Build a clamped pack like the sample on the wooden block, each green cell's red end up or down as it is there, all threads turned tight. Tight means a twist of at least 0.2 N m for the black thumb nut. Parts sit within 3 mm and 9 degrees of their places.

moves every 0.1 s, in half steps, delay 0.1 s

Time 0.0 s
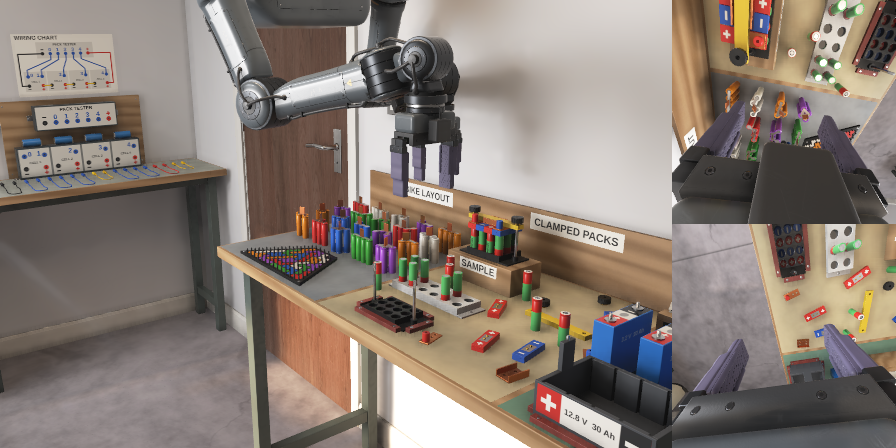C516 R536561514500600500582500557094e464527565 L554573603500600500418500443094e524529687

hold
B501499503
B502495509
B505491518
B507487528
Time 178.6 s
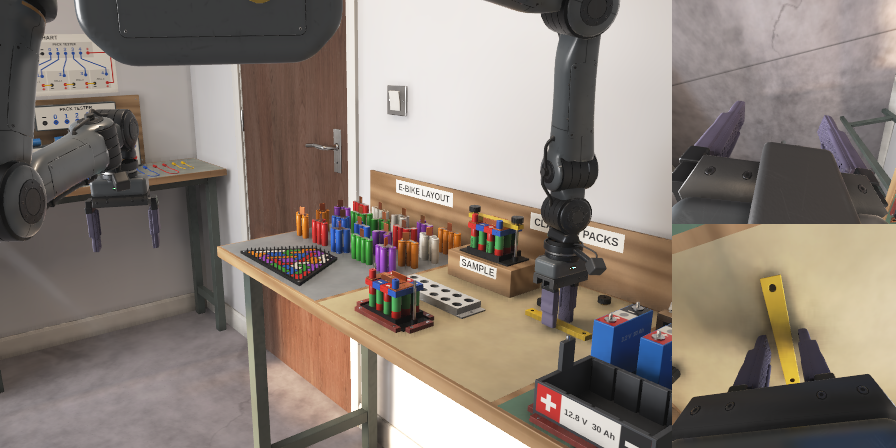C516 R603631530500600500414500448036e597487517 L401589528500600500598500519094e394545438

hold
hold
hold
R500490500
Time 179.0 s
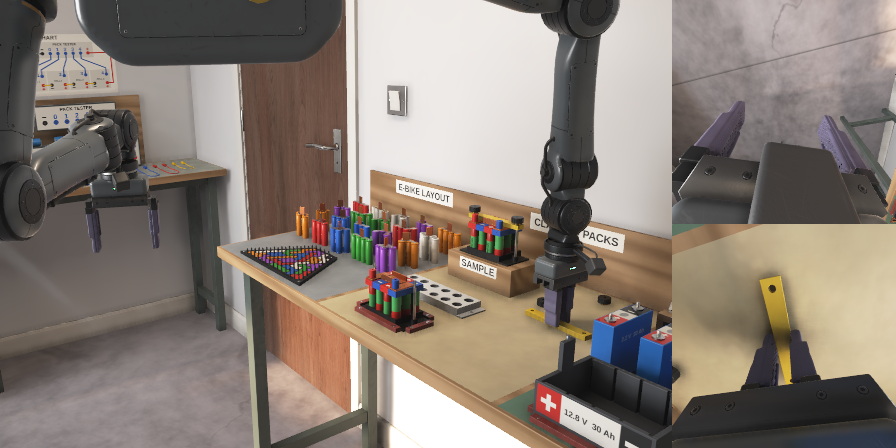C516 R603631530500600500414500448019e597487517 L401590528500600500598500519094e394545438

R496480502
R469472507
R439466512500498500500
R410462519
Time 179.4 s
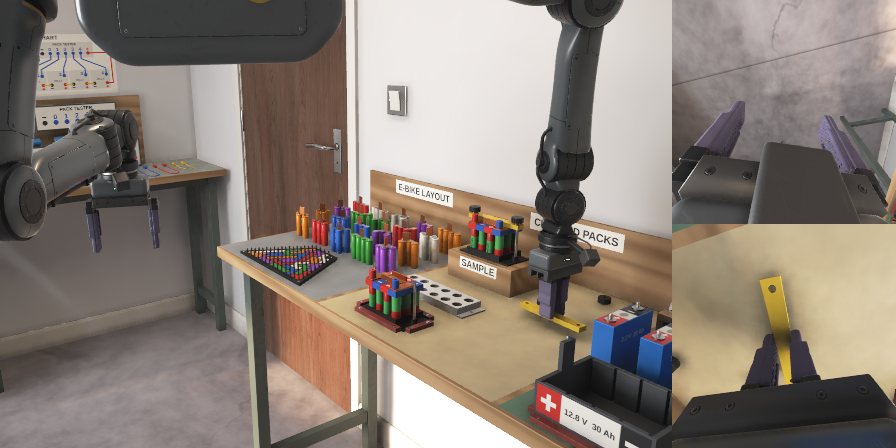C516 R596625532500600500415500448019e599481516 L401590528500600500598500519094e395545438

R393460522500498500500
R387460523500496500500
R387460521
R387460521500498502500
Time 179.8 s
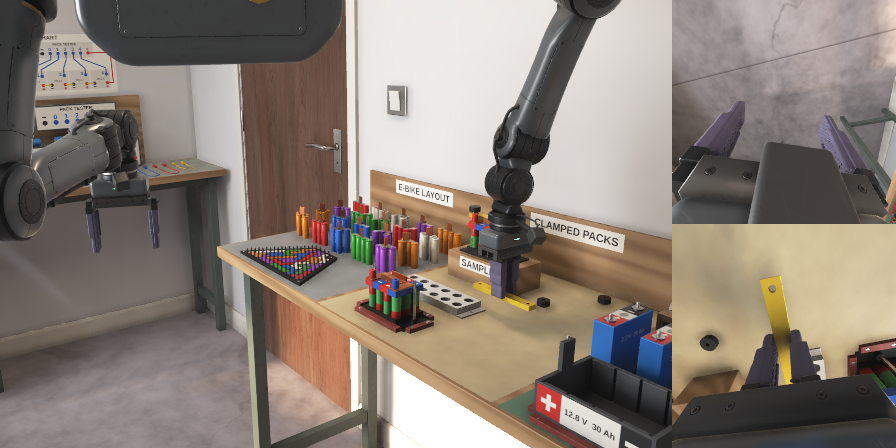C516 R572616536501600500416501446019e599478516 L401590528500600500598500519094e394545438

R385462523500498502500
R385462523500496500500
R387462523
R394466520500498500500e475536546
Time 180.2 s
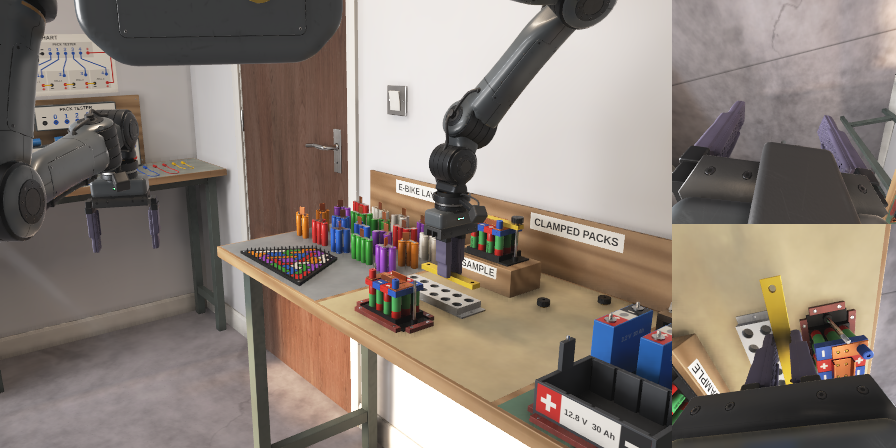C516 R546607541500600500417500444019e596483522 L401590528500600500598500519094e394545438

R400472520500498500500
R416482518500498500500
R435494512498498500500
R463508506
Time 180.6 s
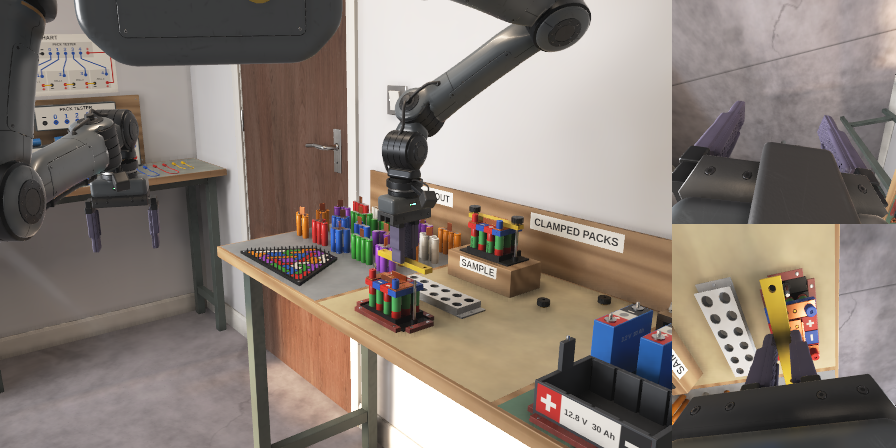C516 R527603545500600500418500443019e590492532 L401590528500600500598500519094e394545438

R490518503
R502516498
hold
R500500500
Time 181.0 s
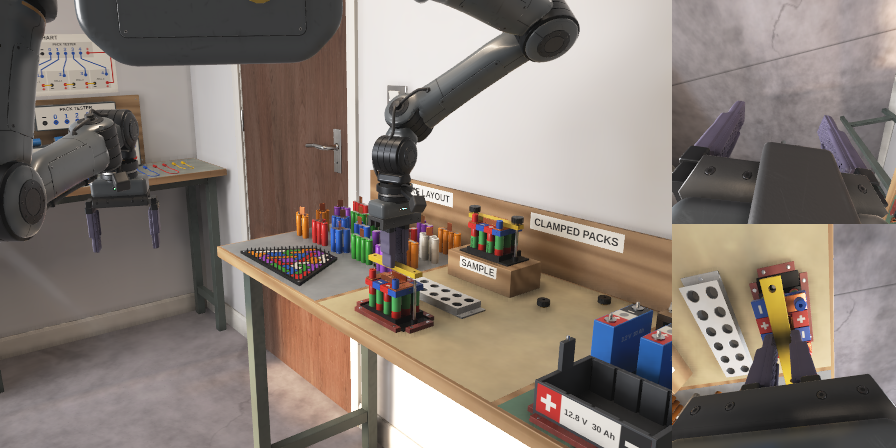C516 R526606545500600500418500443019e588494533 L401589528500600500598500519094e394545438

hold
R500500500
R500506500
R500512502
R500512502
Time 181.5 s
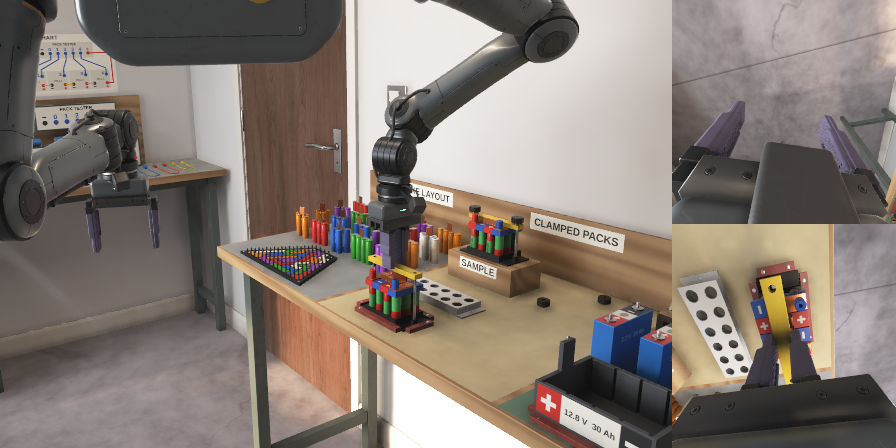C516 R526607546500600500418500443019e588495533 L401590528500600500598500519094e395545438

R500510500
R500512500
R500514500
R500512500
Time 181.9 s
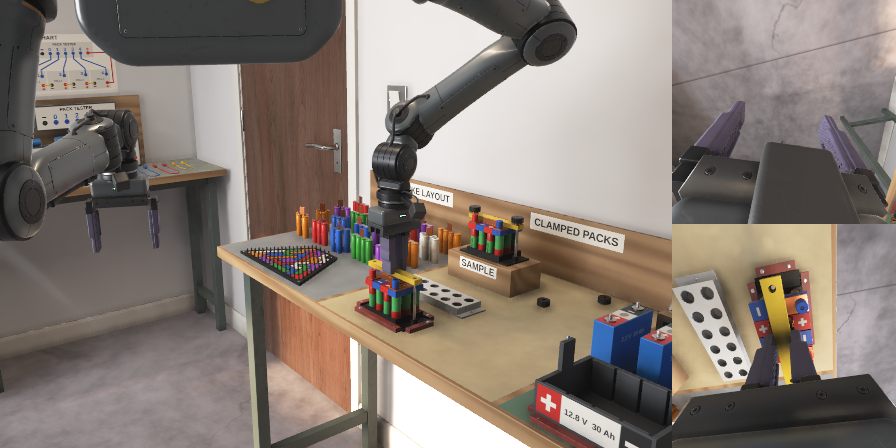C516 R526610546500600500418500443019e587496534 L401590528500600500598500519094e395545438

R500510500
hold
hold
R500502500500500500510
R500502500500500500507
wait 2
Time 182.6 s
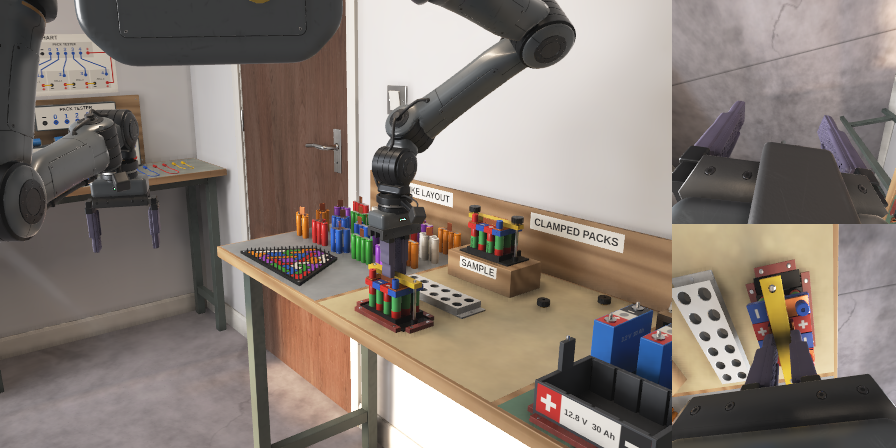C516 R526611546500600500418500443019e587497534 L401590528500600500598500519094e395545438

hold
hold
hold
R500498500
R500494500500500500474
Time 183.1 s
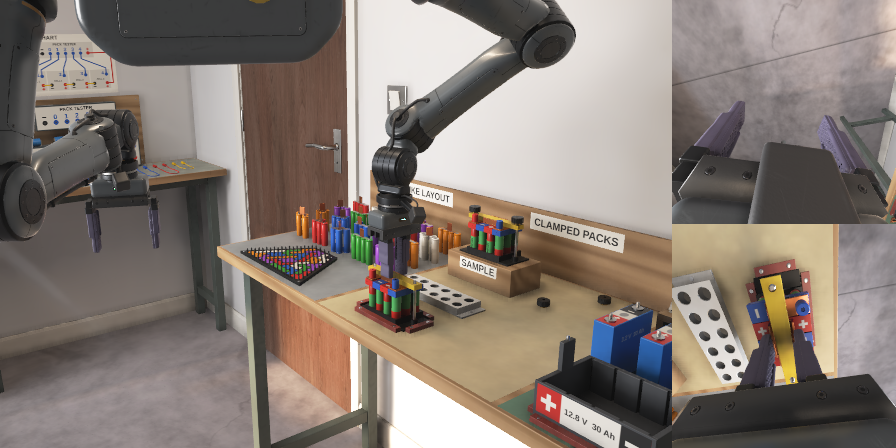C516 R526611546500600500418500443026e587497534 L401590528500600500598500519094e395545438

R500494500
R500496500
hold
R500500500
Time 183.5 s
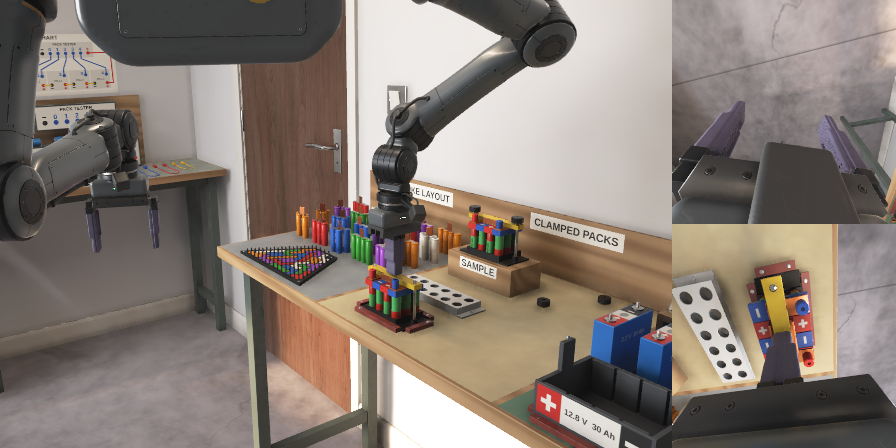C516 R526610546500600500418500443000e587496533 L401589528500600500598500519094e395545438

R500506500
R500510500
hold
hold
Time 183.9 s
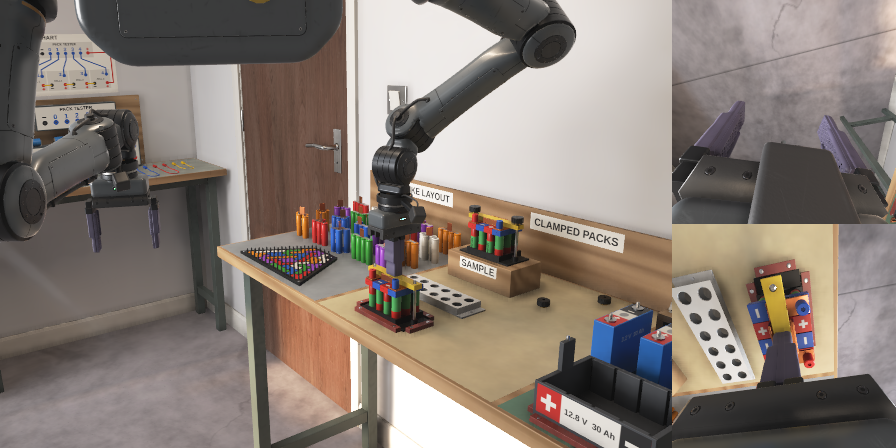C516 R526610546500600500418500443000e587497534 L401590528500600500598500519094e395545438

R504504498
R506504499
hold
R502504498
R500504500
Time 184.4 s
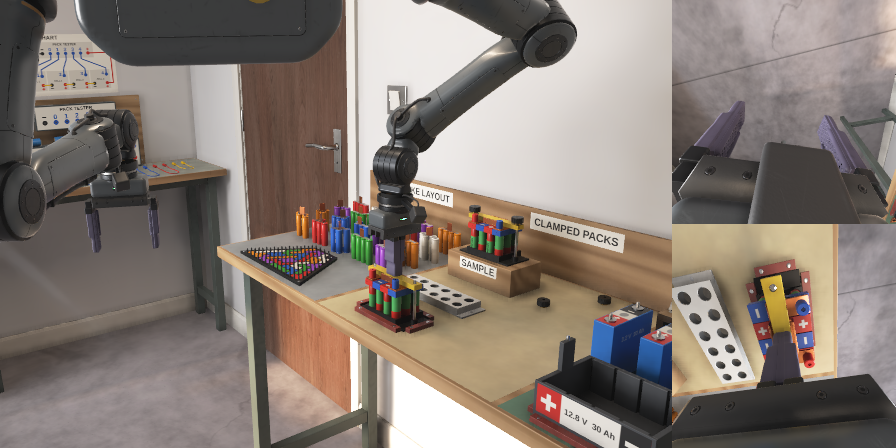C516 R526610546500600500418500443000e587497533 L401590528500600500598500519094e394545438

R496504500
R494502501
R492502501
R496502502
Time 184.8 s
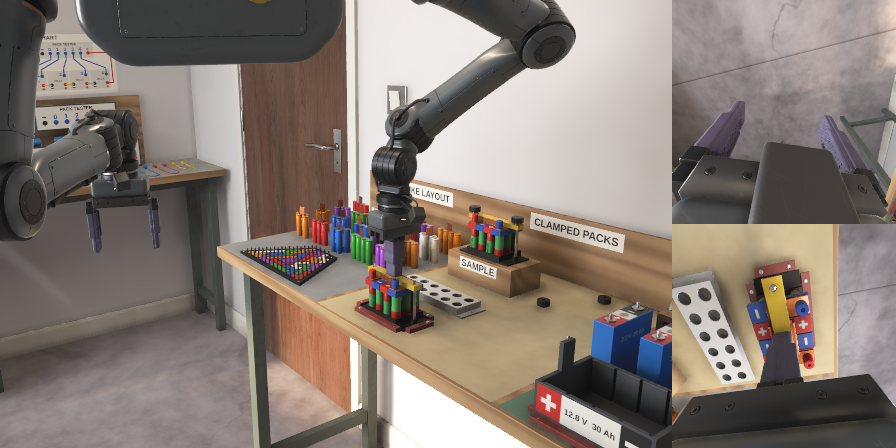C516 R526611545501600500418500443000e586497534 L401590528500600500598500519094e395545438

R500502500
R504502500
hold
hold
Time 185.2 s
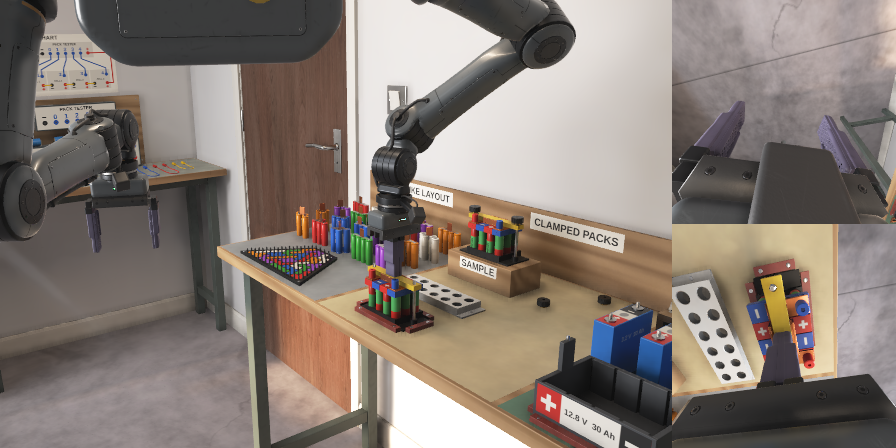C516 R526611546500600500418500443000e587497534 L401590528500600500598500519094e394545438

hold
R502492500
R506482501500496500539
R534480503500474500500
R566486506500448500500
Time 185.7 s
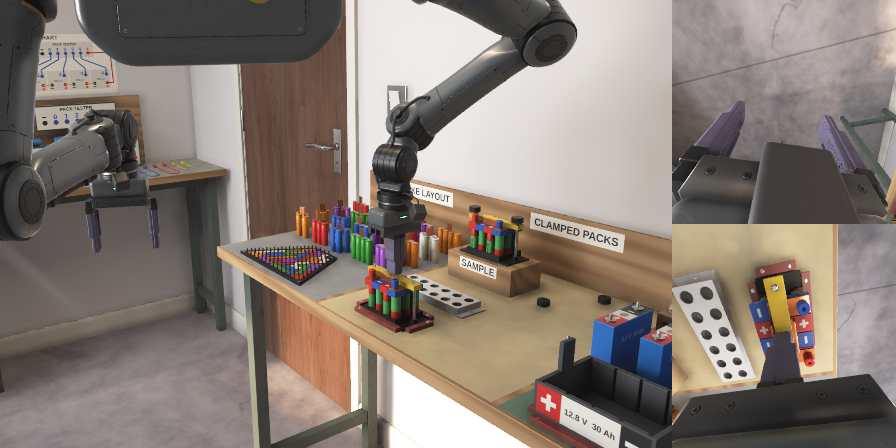C516 R527608546500600500421500439000e589494532 L401589528500600500598500519094e395545438

R596498509500428500500
R609510513500416500500
R615520511500410500500
R615526511500410500500
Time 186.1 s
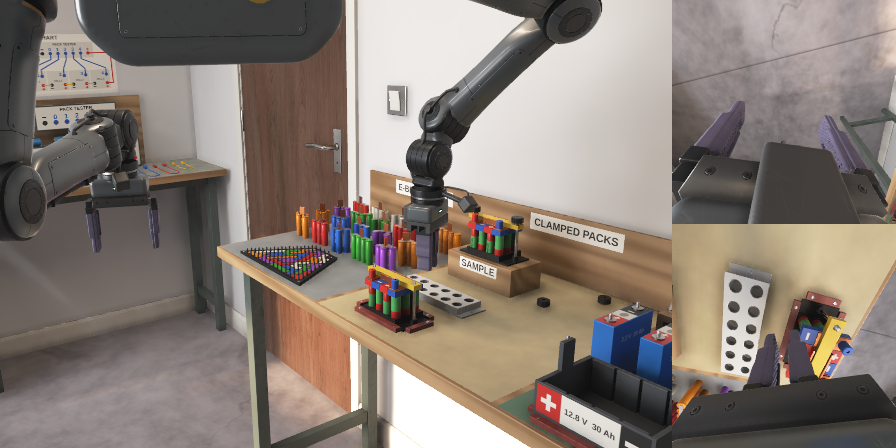C516 R549609548500600500466500406031e596484523 L401589528500600500598500519094e395545438

R615528511500410500500
R615530513500410500500
R615530513502408500500
R613530511502410500500
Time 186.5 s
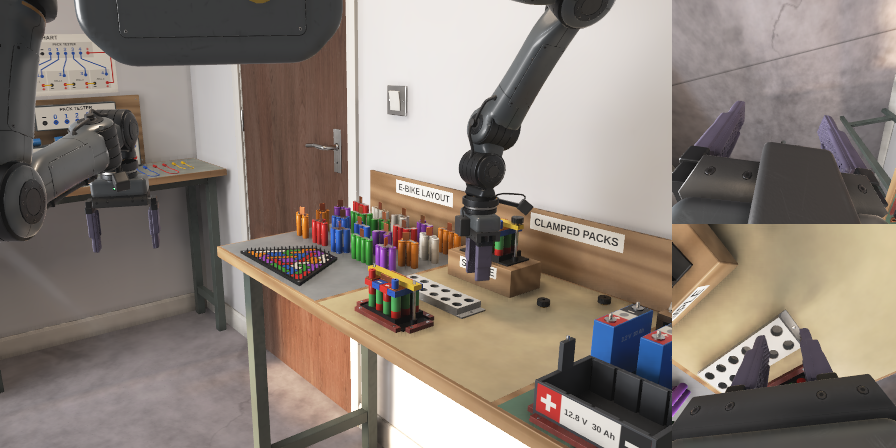C516 R575615551500600500534500406039e597481520 L401589528500600500598500519094e395545438

R607530511500416500500
R595528511500424500500
R580526508500436500500e490518517
R562522506500450500500
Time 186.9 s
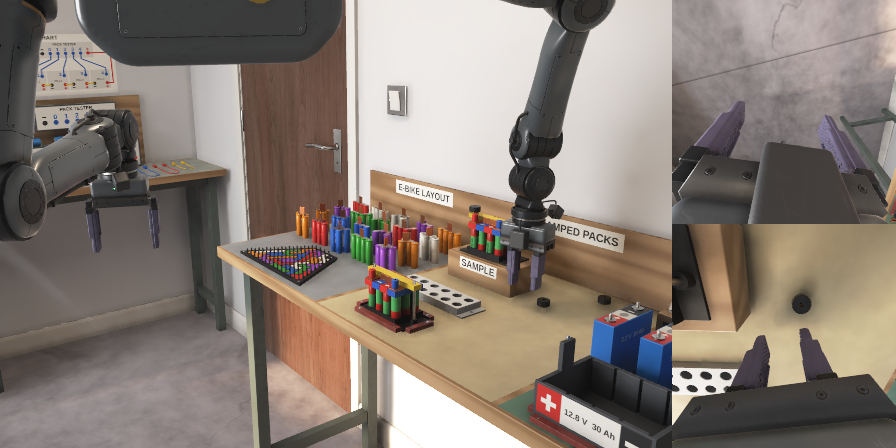C516 R598622553499600500582500443039e596484522 L401589528500600500598500519094e395545438

R531512507502472498500
R510504499500492498500
R500502498
hold
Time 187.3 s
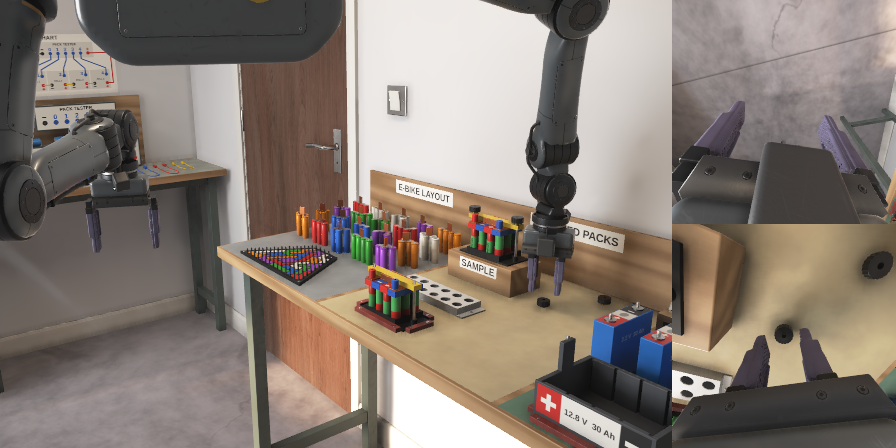C516 R604624554500600500591500458039e595486523 L401590528500600500598500519094e394545438

R498502500
R498514500
R500526500
R500526498
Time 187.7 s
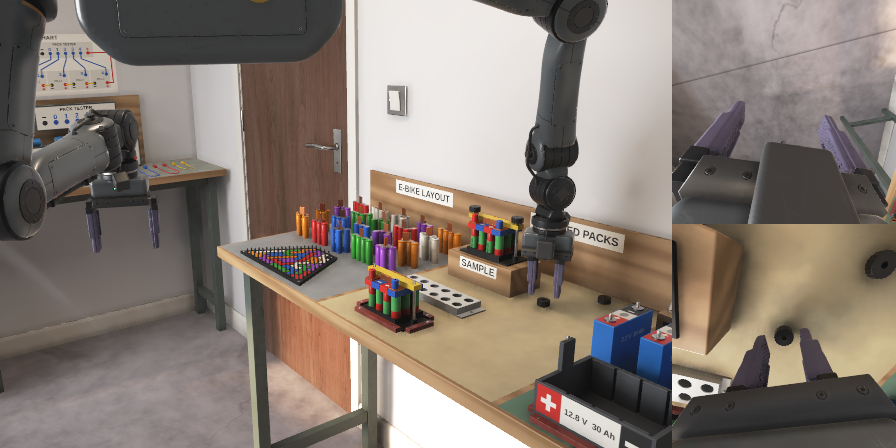C516 R604627554500600500591500458039e594488524 L401590528500600500598500519094e394545438

R500518500500500500478
R500510500
hold
R500500500
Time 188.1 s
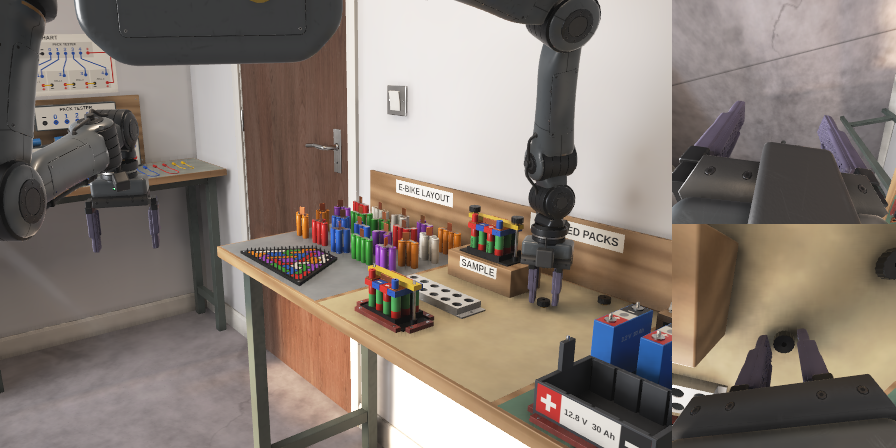C516 R604630554500600500591500458025e593491525 L401589528500600500598500519094e394545438

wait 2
R500498500
R500490500500500500490
R498476500500498500500
R490450497500488500500
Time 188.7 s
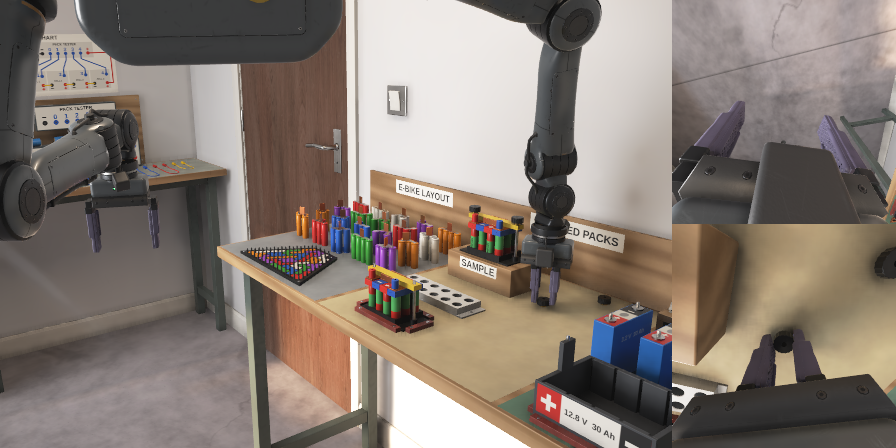C516 R604628554500600500591500458025e594488524 L401590528500600500598500519094e395545438

R475428491500474500500
R449418485500450500500
R424422476500426500500
R402442470500408502500
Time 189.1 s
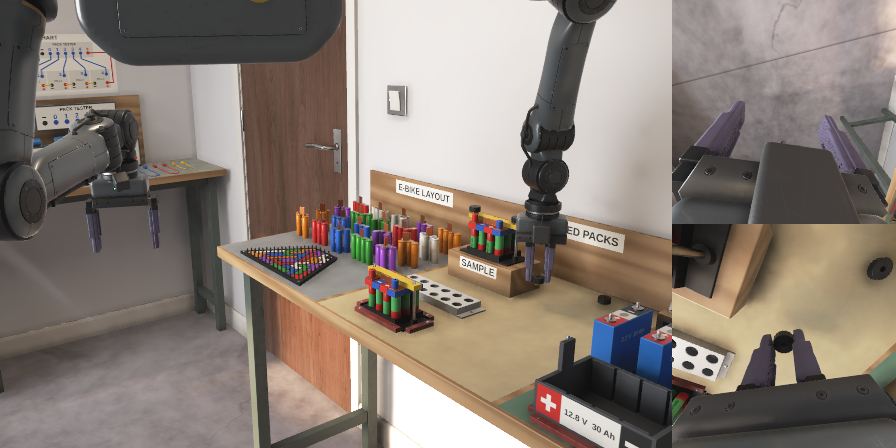C516 R595612551501600500599499486025e600474515 L401590528500600500598500519094e395545438

R389464465498394502500
R383474466498388500500
R383476464500388500500
R385478465500388502500
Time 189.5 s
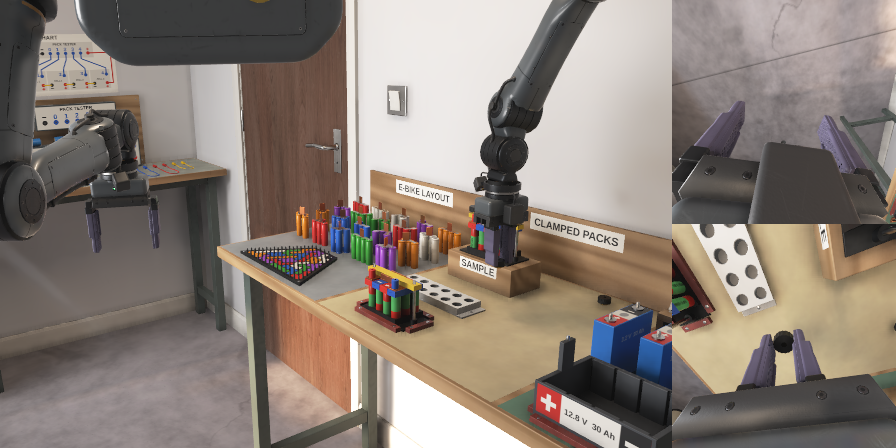C516 R571604544501600500578499562025e600472514 L401590528500600500598500519094e394545438

R387480465498390502500
R391484467500394500500
R398492470500400500500
R416504474500418500500e480544542
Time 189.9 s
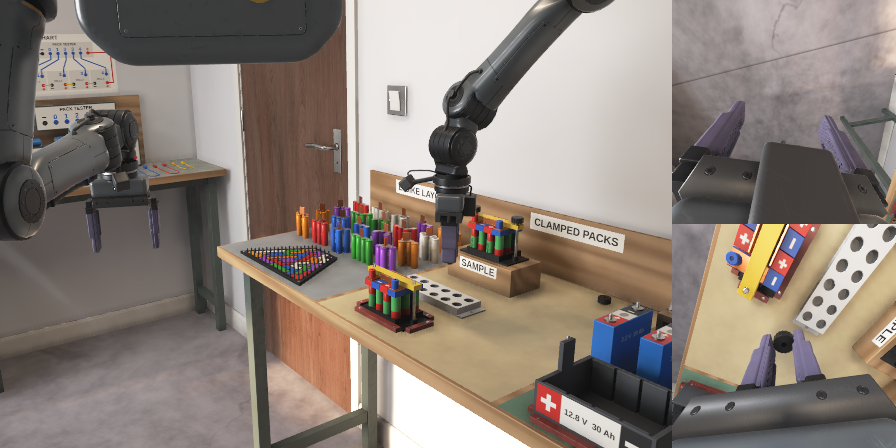C516 R546600536500600500506500600025e598479519 L401589528500600500598500519094e394545438

R435514482500438500500e478540544
R467520491500466500500
R490524495
R502516498
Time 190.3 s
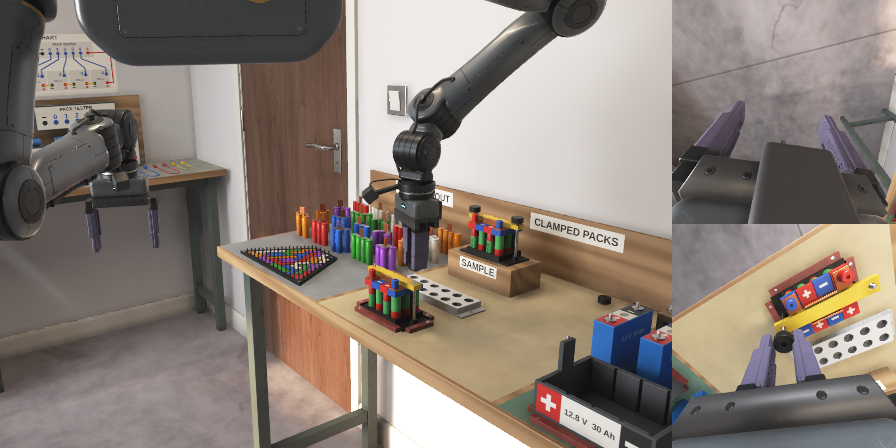C516 R535603533500600500468500595025e594486526 L400589528500600500598500519094e394545438

hold
hold
R500500500
hold
R498506502
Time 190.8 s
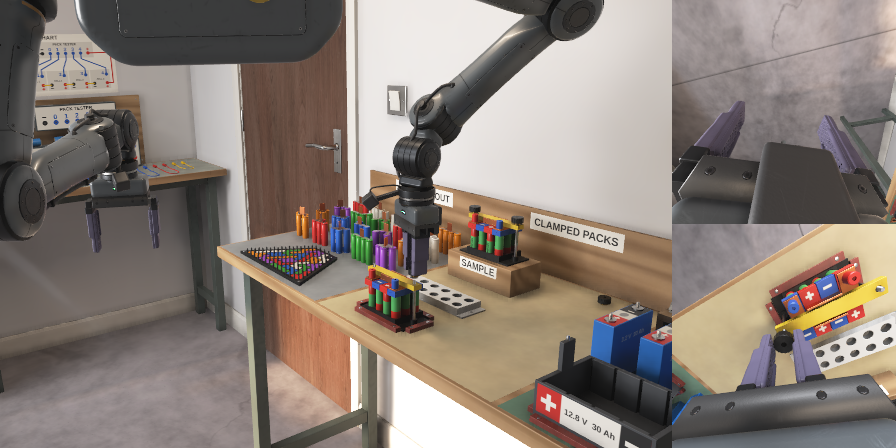C516 R535604533500600500468500595025e594486526 L401590528500600500598500519094e395545438

R498510502
R498512502
R500512500500508500500
R500508500500548500500
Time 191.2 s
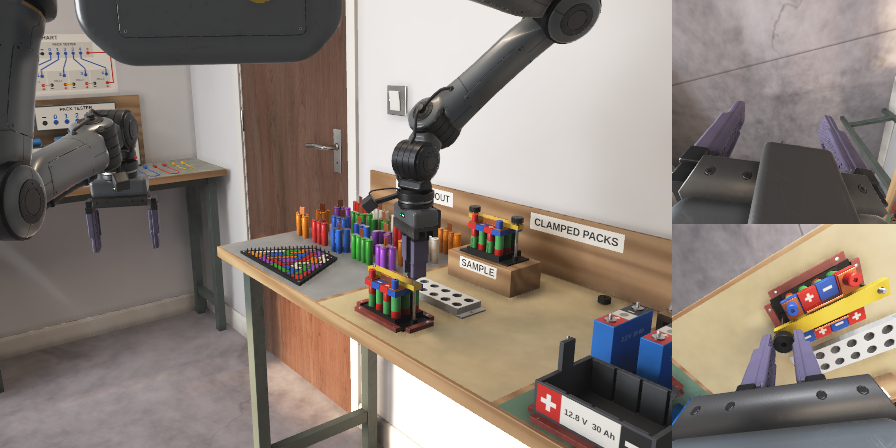C516 R535607533500600500469500595025e593487527 L401590528500600500598500519094e394545438

R500506500500590500500
R500506498500610500500
R500506500500614502500
R498506500500614502500
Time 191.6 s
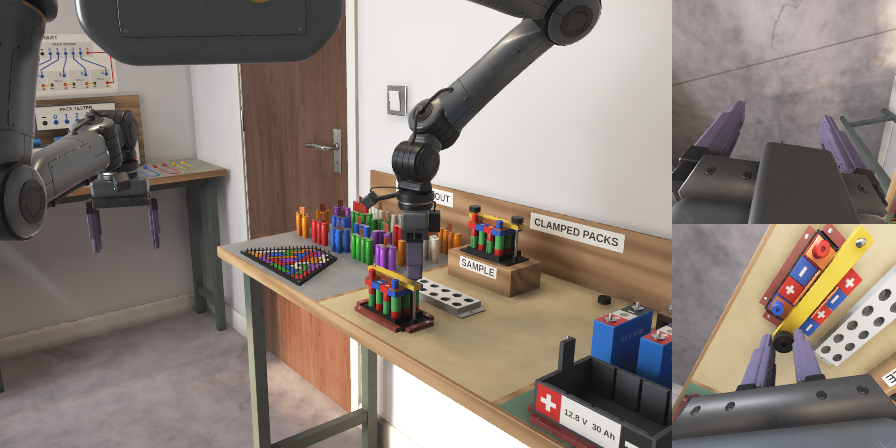C516 R535607533500600500535500594025e594488526 L401590528500600500598500519094e395545438

R500502502500614500500
R500500502500614500500
R500500502500614500500
R500500502500612500500e498500504
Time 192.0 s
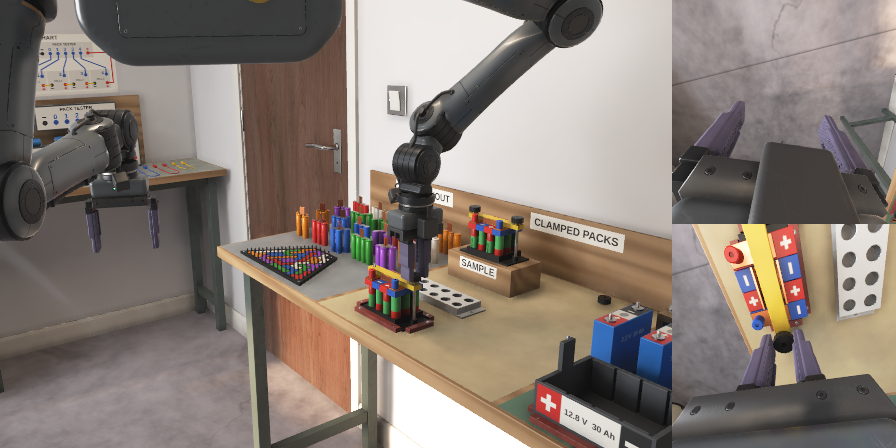C516 R535607533500600500594500533025e594489525 L401590527500600500598500519094e395545438

R500500502500612500500
R500500502500614500500
R500500502500614500500
R500500502500614500500
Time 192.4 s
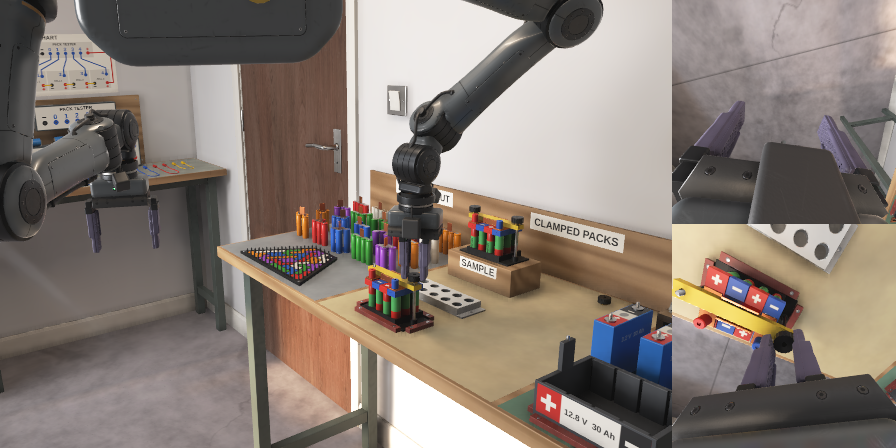C516 R535608533500600500586500449025e594489525 L401590527500600500598500519094e395545438

R500500502500614500500
R500500502500614500500
R500500502500612500500
R500500502500612500500
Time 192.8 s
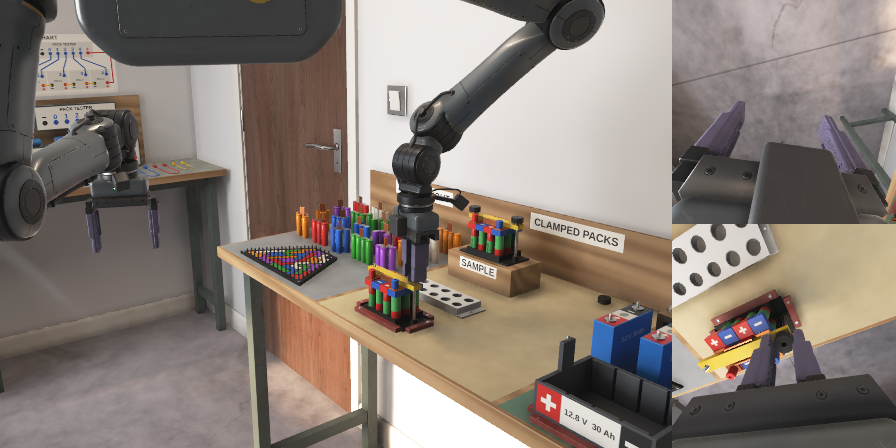C516 R535608533500600500516500401025e594489524 L401590527500600500598500519094e395545438

R500500502500614500500
R500500502500614500500e498500504
R500500502500612500500
R500500502500614500500
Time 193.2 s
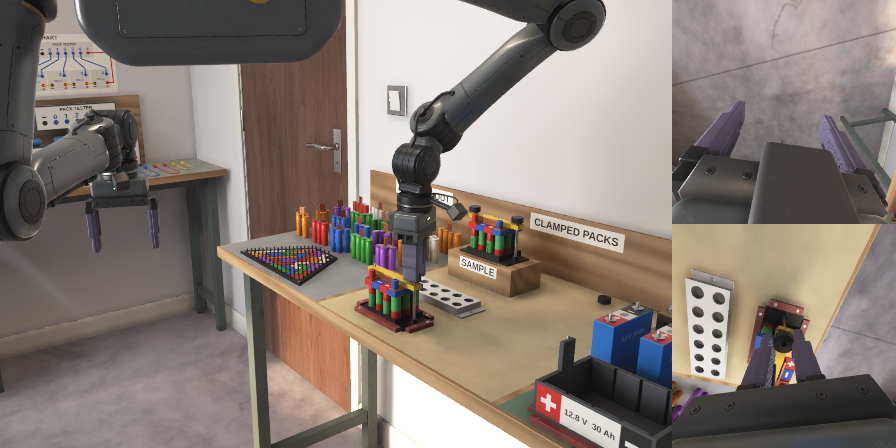C516 R535608533500600500435500424025e594490523 L401590527500600500598500519094e395545438

R500500502500614500500
R500500502500612500500
R500500502500614500500
R500500502500614500500
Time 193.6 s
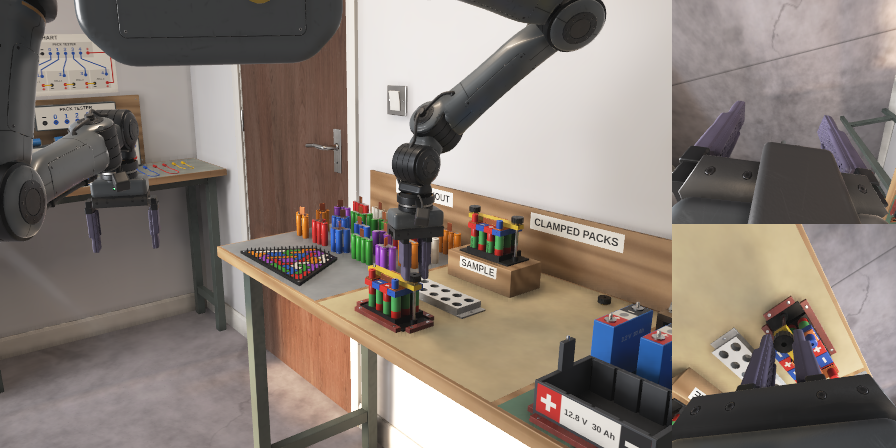C516 R535608533500600500400500501025e594490522 L401590527500600500598500519094e395545438

R500500502500606500500
R500500502500566500500
hold
hold
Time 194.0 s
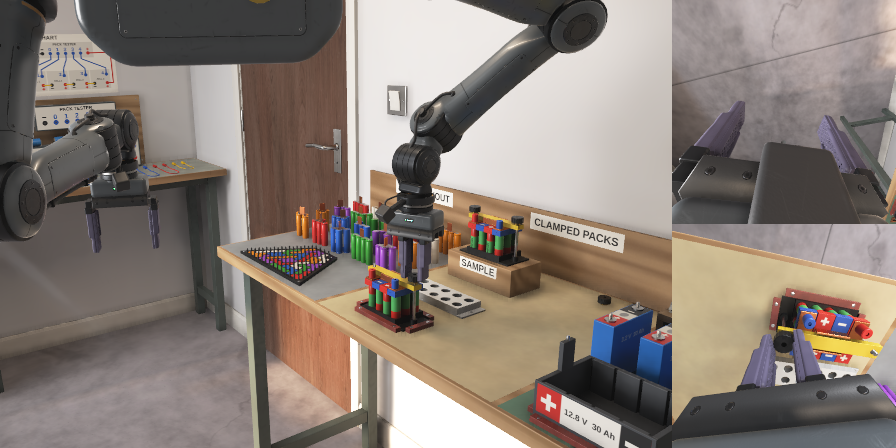C516 R535608533500600500419500559025e595491522 L401590527500600500598500519094e395545438

hold
R500500502500500500510
R500500502500500500508
hold
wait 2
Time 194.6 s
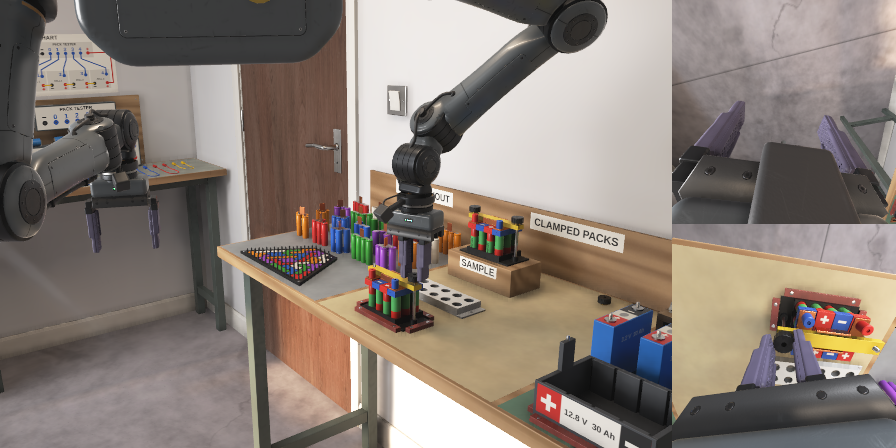C516 R535608533500600500420500559035e594491522 L401590528500600500598500519094e395545438

hold
R500500498500472500500
R500500498500426500500
R500500500500394500500e497496510
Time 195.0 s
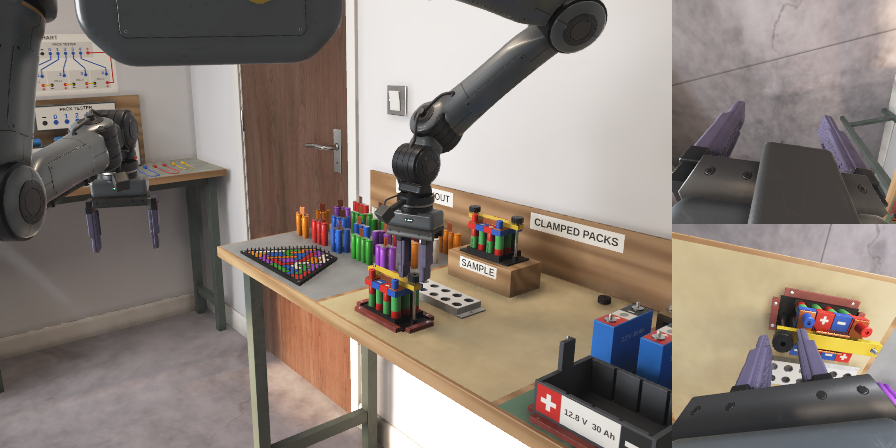C516 R535608533500600500411500545033e595490522 L401590528500600500598500519094e395545438

R500500500500386500500
R500500502500386500500
R500500498500384500500
R500500500500384500500
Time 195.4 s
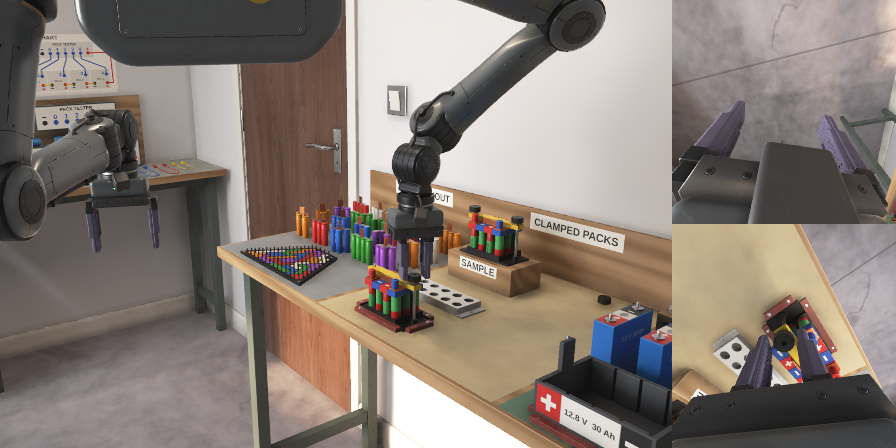C516 R535608533500600500408500460033e594490523 L401590528500600500598500519094e395545438

R500500500500384500500
R500500500500384500500
R500500500500384500500
R500500500500386500500
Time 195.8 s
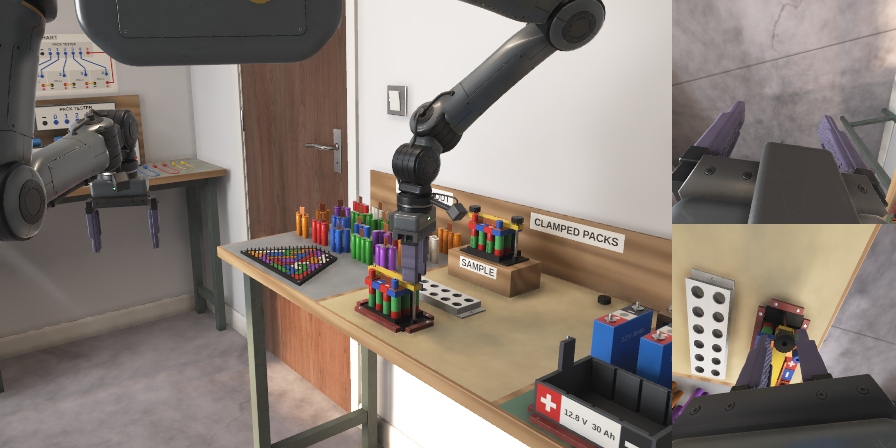C516 R535608533500600500473500404033e594490523 L401590528500600500598500519094e395545438

R500500500500386500500e497496510
R500500500500384500500
R500500500500384500500
R500500498500384500500
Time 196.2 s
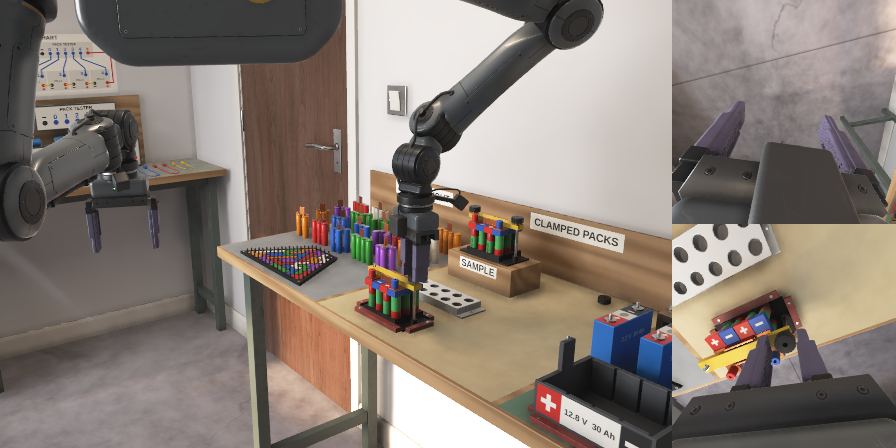C516 R535608533500600500558500418033e594489525 L401590528500600500598500519094e395545438

R500500500500384500500
R500500500500386500500
R500500500500386500500
R500500500500384500500
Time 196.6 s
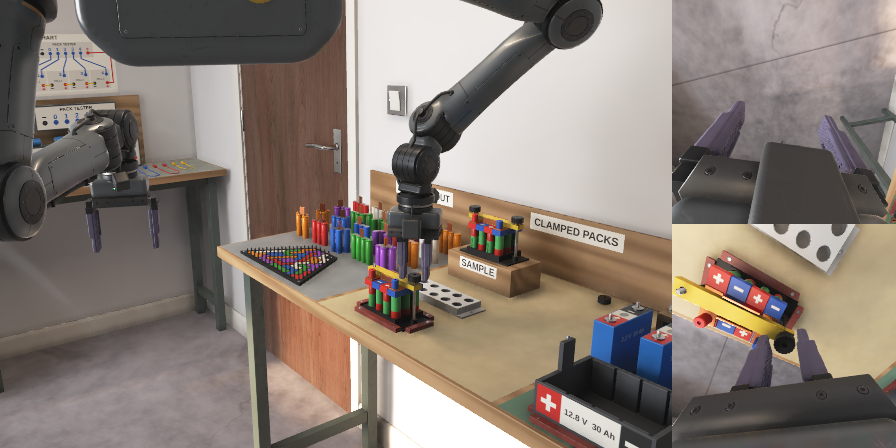C516 R535608533500600500600500493033e594489525 L401590528500600500598500519094e395545438

R500500500500384500500
R500500500500384500500e499494508
R500500500500384500500
R500500502500386502500
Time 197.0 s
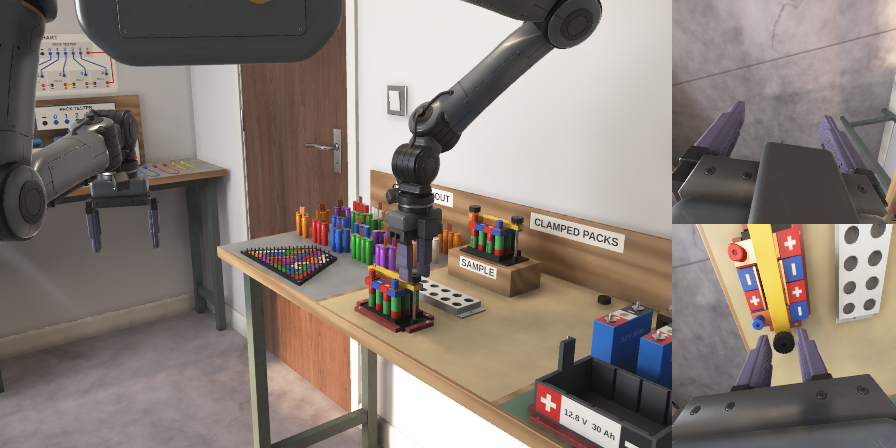C516 R535608533500600500568500573033e593488526 L401589528500600500598500519094e395545438

R500500500500386500500
R500500500500384500484
R500500500500384500500
R502500500500412500500
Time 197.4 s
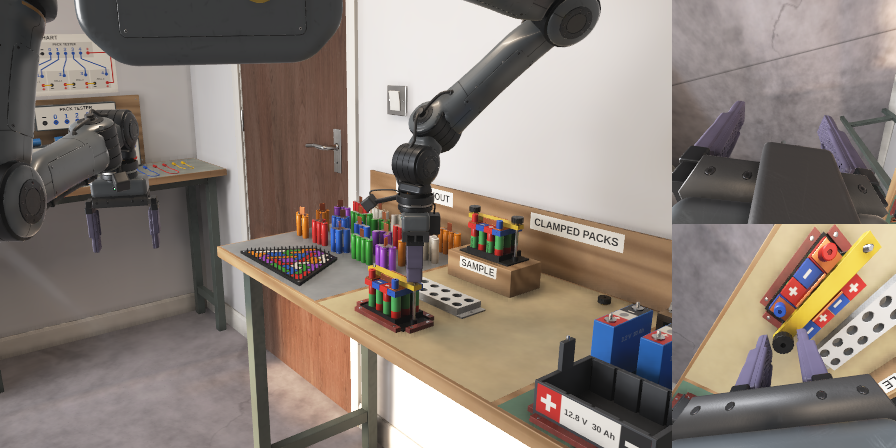C516 R535608533500600500486500599033e593488527 L401590528500600500598500519094e395545438

R500500500500458500500
R500500502500514500500
R500500502500570500500
R500500502500600500492e500500502
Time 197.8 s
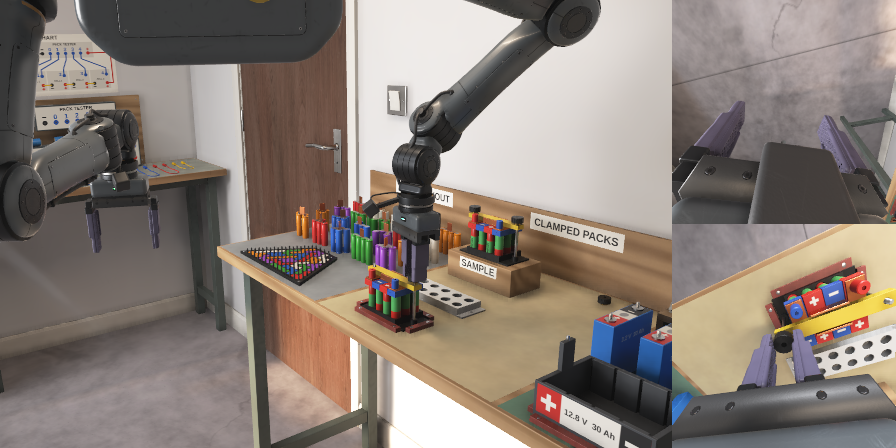C516 R535608533500600500472500596024e593488526 L401590527500600500598500519094e395545438

R500500502500608500500
R500500502500608500500
R500500502500608500500
R500500502500608500500
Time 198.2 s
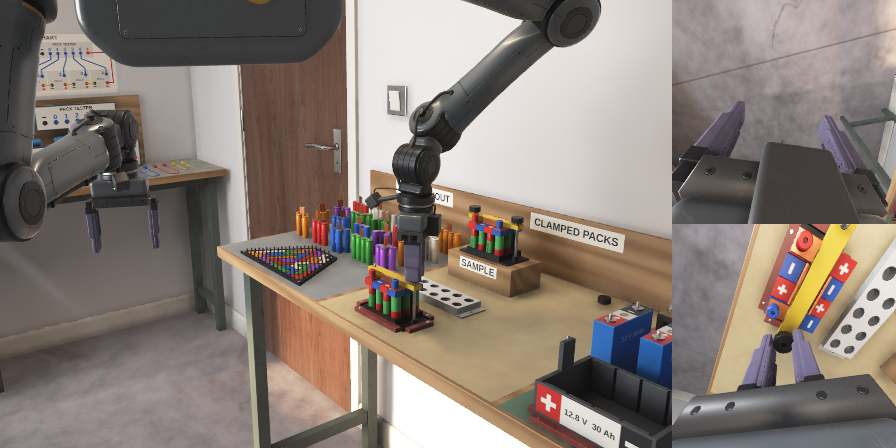C516 R535608533500600500551500586024e594488526 L401590527500600500598500519094e395545438

R500500502500608500500
R500500502500608500500
R500500502500608500500
R500500502500608500500
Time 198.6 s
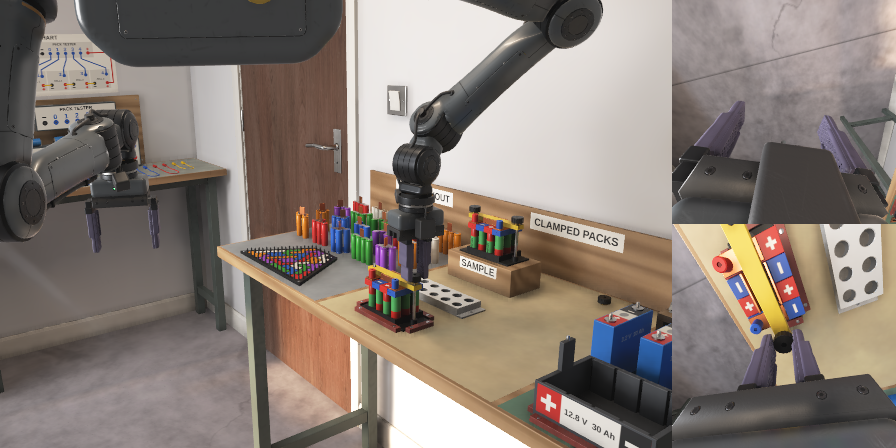C516 R535608533500600500598500520024e594489525 L401590527500600500598500519094e395545438

R500500502500608498500e497500506
R500500502500608498500
R500500502500608500500
R500500502500608500500
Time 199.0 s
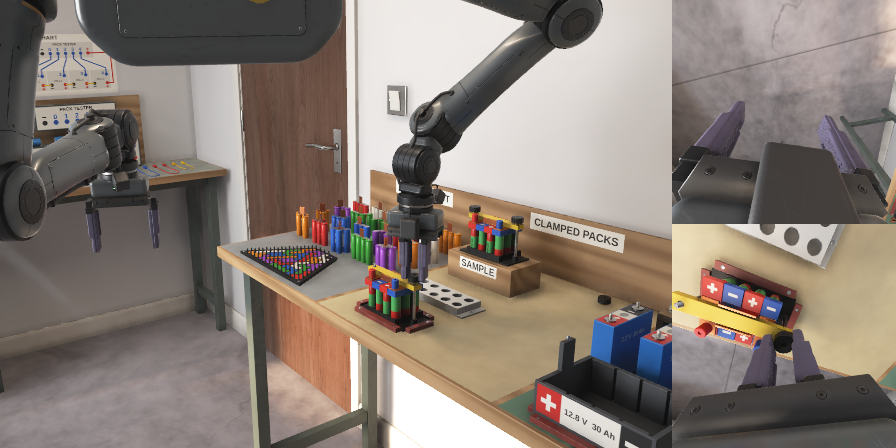C516 R535608533500600500581500441024e594489525 L401590527500600500598500519094e395545438

R500500502500608500500
R500500502500608500500
R498500502500610500500
R498500502500608500500
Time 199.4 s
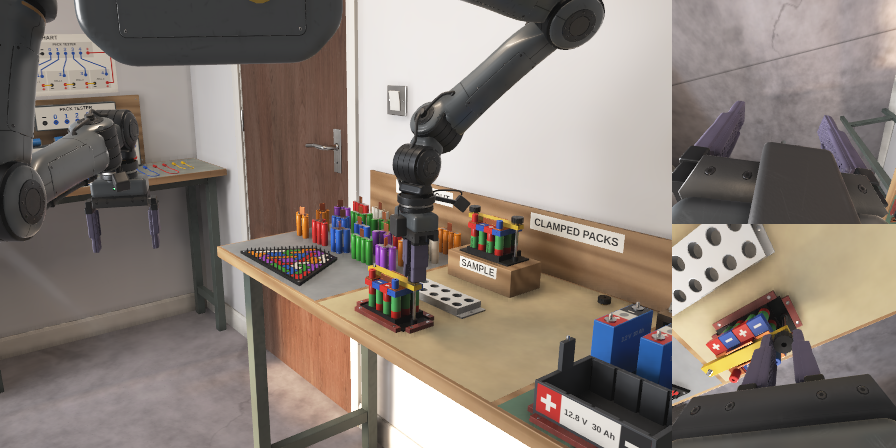C516 R535608533500600500511500401024e594489524 L401590527500600500598500519094e395545438

R500500502500608500500
R500500502500608500500
R500500502500608500500
R500500502500608500500e498500504
